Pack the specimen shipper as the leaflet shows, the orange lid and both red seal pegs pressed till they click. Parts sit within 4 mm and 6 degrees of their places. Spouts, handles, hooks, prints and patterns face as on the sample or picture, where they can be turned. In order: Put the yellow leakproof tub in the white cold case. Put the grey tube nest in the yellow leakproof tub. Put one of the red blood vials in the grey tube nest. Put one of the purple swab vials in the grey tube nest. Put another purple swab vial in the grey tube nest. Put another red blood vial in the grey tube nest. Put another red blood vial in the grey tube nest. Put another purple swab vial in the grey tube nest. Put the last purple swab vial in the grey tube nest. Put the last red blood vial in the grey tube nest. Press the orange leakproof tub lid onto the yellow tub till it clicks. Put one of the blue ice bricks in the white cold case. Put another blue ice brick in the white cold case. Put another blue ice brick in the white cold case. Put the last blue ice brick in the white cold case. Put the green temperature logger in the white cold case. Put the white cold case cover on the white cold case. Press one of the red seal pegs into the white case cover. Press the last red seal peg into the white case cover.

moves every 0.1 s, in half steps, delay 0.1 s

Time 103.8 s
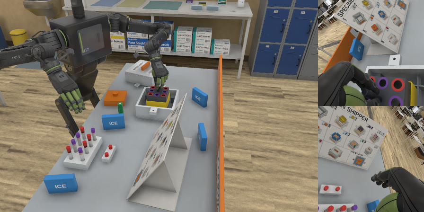C534 R416645464500600501576501435096t515488623i521606624m504606625r487607622l472604602e324612496 L501679556500600497455503589005t515465624i524446626m506444625r490458556l478458551e509633654

L499504504
L499512504
L501526504
L501536502498502501500
L499546502
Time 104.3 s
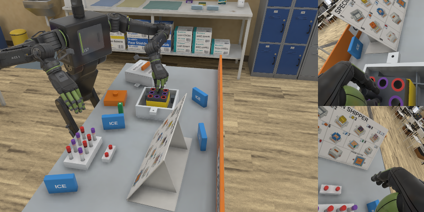C534 R416645464500600501576501435096t515488623i521606624m504606625r487607622l472604602e324612496 L502683556500600497455503589005t515465624i524446626m506444625r490458556l478458551e509634655

L499550504500500500500
L499544502e496518499
L499534502e497510497
L501522502
L501512502
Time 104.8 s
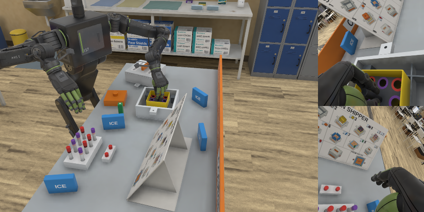C534 R416645464500600501576501435096t515488623i521606624m504606625r487607622l472604602e324612496 L501695557500600497455503589005t515465624i524446626m506444625r490458556l478458551e507640655

L499506502
hold
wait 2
Rr500499500
Ri501500500m501500500r500480501l501492504
Ri502500500m502500500r501448487l503463506
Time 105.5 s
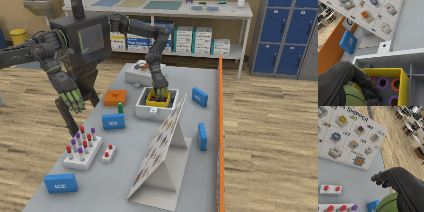C534 R416645464500600501576501435096t515488623i521606624m504606625r487606622l472604602e324612496 L501696556500600496455503589005t515465624i524446626m506444625r490458556l478458551e507641655

Ri502500500r502437457l507439486
Rr502458447l506447460
Rr502486461l505473456
Rr501499487l501496474
Rr500500498l500500491
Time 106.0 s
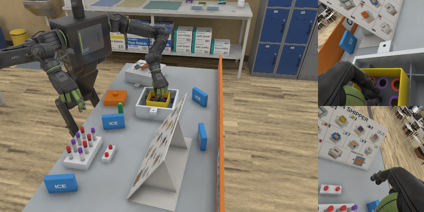C534 R416645464500600501576501435096t515488623i523606624m506606625r490540570l479538567e324612496 L501696556500600496455503589005t515465624i524446626m506444625r490458556l478458551e507641655

Rt500505501i501492501m500494500r500500497l500501494 Lt501491498i499506498m500504499r500499500
R500490506t500512501i501485501m500488500l500500496 Lt500497499i500502499m500501499
R498488509500502500500t500513501i500486501m500488500 L501500502t500501500i500499500m500499500r500501500
R496506520500508500500t500513500i500489500m500488500 Lt500503500i500496500m500497500r500501500
R493536531500512500500t500512500i500489500m500488500 L499498502t500505500i500495500m500495500
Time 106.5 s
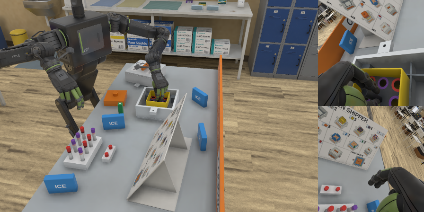C534 R416644465500600501576501435077t515500624i524591626m506594625r490540566l479539560e324611496 L501696556500600496455503589007t515466625i524445626m506443625r490458556l478458551e507641655

R491564538500514500500t500513500i500489500m500488500 L499490502t500510500i499485500m500488500r500500503l501502502
R489580539500516500500t500513500i500489500m501488500 L499478502t500505500i499492500m500495500r500501504l500501502
R489592541500518500500t500511500i500488500m501488500 L501460502t500505500i500491500m500493500l500502505
R490598543500516500500t500510500i500494500m500489500 L501442504r500501506
R489594541500516500500t500502500i500495500m500495500 L507424510500498500500i500498500
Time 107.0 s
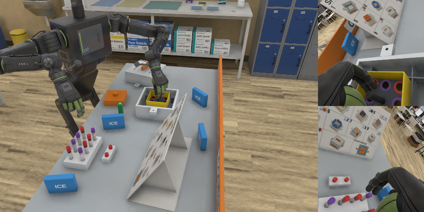C534 R413664475500600501565501424041t515518624i524573626m507575625r490540566l479539560e320615498 L501690556500600496455503589027t515474625i524432626m506433625r490460560l478460555e508639655

R488588537500516500500t500502500m500496500 L513412523500496500500r500500504l501500502
R491572532500512500500t500502499i500497499m500498499 L525412543500492500500r500500502
R493558527500510500500t501517496i499491498m500491497r500501498l500500498 L537420560502488499500l500500502e501452552
R496538520t500504499i500497499m500498499r500500499l500500499 L546432572502486499500r500500501l500500502e495454562
R498522513498504501500t501513497i499493498m500493498r500500498l500501498e510502493 L552440576502486499500
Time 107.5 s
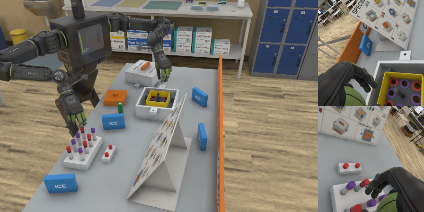C534 R411684483500600501556501417021t516529623i523565624m506566624r490540565l479539559e321618497 L508669566501600497449503586030t515476625i523431626m506431625r490460565l478461558e509628662

R498510507t499493502i500505501m500504502r500500501l500500501e507498494 L551448581502486501500
Re505496494 L553450580502484501500
L554456584502482501500
L556454583502484499500
L556456583502484499500
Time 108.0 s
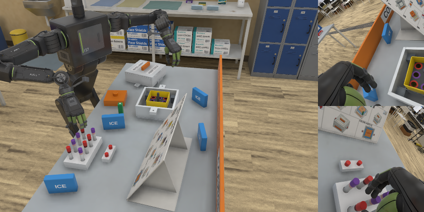C534 R411687484500600500555500417030t515525624i523569625m506569625r490540566l478539559e322618496 L522656588500600498437501577030t515476625i523431626m506431625r490460566l478461559e504620681

L554456582502484499500
L553458580502484499500
L550462577502484499500
L542470565502486499500
L532478551502490499500
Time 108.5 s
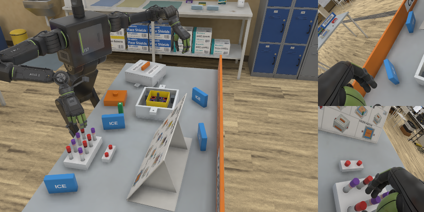C534 R411687484500600500555500417030t515524624i523570625m506569625r490540566l478539560e322618496 L536646609501600500426501567030t515476625i523431626m506431625r490460566l478461559e497617695

L523486535502494499500
L513494521502496499500
L503498511
hold
hold
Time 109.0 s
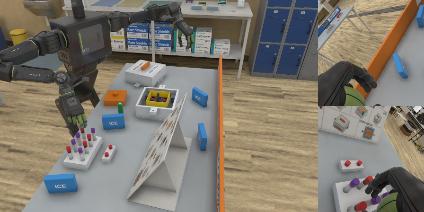C534 R411687484500600500555500417030t515524624i523570625m506569625r490540566l478539560e322618496 L541644615501600501423500564030t515476625i523431626m506431625r490460566l478461559e494617698

hold
hold
L498500499
R498500501
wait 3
R496504501
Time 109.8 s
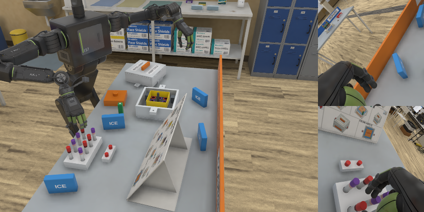C534 R411687484500600500555500417030t515524624i523570625m506569625r490540566l478539560e322618496 L541644615501600501423500564030t515476625i523431626m506431625r490460566l478461559e494617698

R494510502
R493520504
R495526504502500499500
R497522503
R498516501t500505500i500496500m500495500
